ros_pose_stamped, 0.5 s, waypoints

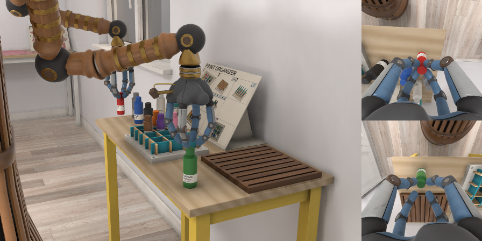R 463 -239 968, 0 0 -100, 65 76 0, 37, tips 0 -29 179, 28 0 179, 0 28 179, -28 0 179. L 439 515 948, 0 0 -100, -79 62 0, 20, tips 0 20 178, 20 0 178, 0 -19 178, -20 0 178. Base. Camera 21 -1302 1351, 35 90 -27, 93 -36 0
right_pose: {position: {x: 0.4631, y: -0.2389, z: 0.9682}, orientation: {x: -0.346, y: -0.938, z: 0.002, w: 0.001}}
right_gripper: {position: 0.0373}
right_thumb: {thumb_x: 0.0000, thumb_y: -0.0287, thumb_z: 0.1790}
right_index: {index_x: 0.0281, index_y: 0.0004, index_z: 0.1792}
right_middle: {middle_x: 0.0002, middle_y: 0.0282, middle_z: 0.1789}
right_ring: {ring_x: -0.0284, ring_y: -0.0004, ring_z: 0.1787}
left_pose: {position: {x: 0.4392, y: 0.5146, z: 0.9481}, orientation: {x: -0.437, y: 0.899, z: 0.000, w: 0.002}}
left_gripper: {position: 0.0198}
left_thumb: {thumb_x: 0.0000, thumb_y: 0.0203, thumb_z: 0.1777}
left_index: {index_x: 0.0196, index_y: -0.0002, index_z: 0.1779}
left_middle: {middle_x: -0.0002, middle_y: -0.0191, middle_z: 0.1783}
left_ring: {ring_x: -0.0197, ring_y: 0.0005, ring_z: 0.1784}
base: {forward: 0.0000, left: 0.0000, turn_left: 0.000}

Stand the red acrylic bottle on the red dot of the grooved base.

right_pose: {position: {x: 0.4633, y: -0.2392, z: 0.9681}, orientation: {x: -0.346, y: -0.938, z: 0.002, w: 0.001}}
right_gripper: {position: 0.0377}
right_index: {index_x: 0.0280, index_y: 0.0004, index_z: 0.1792}
right_middle: {middle_x: 0.0002, middle_y: 0.0292, middle_z: 0.1790}
right_ring: {ring_x: -0.0286, ring_y: -0.0004, ring_z: 0.1787}
left_pose: {position: {x: 0.4627, y: 0.3376, z: 1.0242}, orientation: {x: -0.428, y: 0.904, z: -0.001, w: 0.003}}
left_gripper: {position: 0.0052}
left_thumb: {thumb_x: 0.0000, thumb_y: 0.0089, thumb_z: 0.1708}
left_index: {index_x: 0.0019, index_y: -0.0002, index_z: 0.1674}
left_middle: {middle_x: -0.0001, middle_y: -0.0007, middle_z: 0.1676}
left_ring: {ring_x: -0.0011, ring_y: 0.0001, ring_z: 0.1675}
base: {forward: 0.0001, left: 0.0000, turn_left: 0.000}
